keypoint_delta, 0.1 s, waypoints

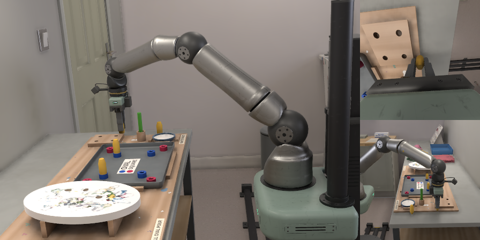R -250 449 1599, 0 100 0, 9 0 100, 20. Base. Camera 1317, -2 26 96, 100 7 0

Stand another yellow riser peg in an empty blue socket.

R500470500502500520498500480 B500500500
